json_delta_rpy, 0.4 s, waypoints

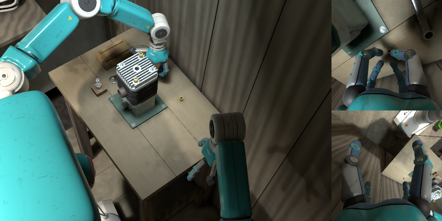R 453 -160 318, 0 0 -100, -1 100 0, 126, tips 0 -73 123, 72 0 123, 0 72 123, -72 0 123. L 538 347 50, -7 -12 -99, -36 93 -9, 25, tips 0 20 123, 20 0 123, 0 -19 123, -19 0 123. Base. Camera 94 -497 1399, 26 43 -86, 89 -45 4

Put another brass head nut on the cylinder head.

{"right": {"position": {"x": -0.1, "y": 0.0, "z": 0.0}, "middle": {"middle_x": 0.0, "middle_y": -0.1, "middle_z": 0.0}}, "left": {"position": {"x": -1.9, "y": 4.0, "z": -34.0}, "rotation": {"roll": 0.6, "pitch": 0.1, "yaw": 0.0}, "grip": 0.10, "thumb": {"thumb_x": 0.0, "thumb_y": -6.3, "thumb_z": 0.0}, "index": {"index_x": -4.8, "index_y": 0.0, "index_z": 0.0}, "middle": {"middle_x": 0.0, "middle_y": 4.8, "middle_z": 0.1}, "ring": {"ring_x": 4.1, "ring_y": 0.0, "ring_z": -0.1}}}
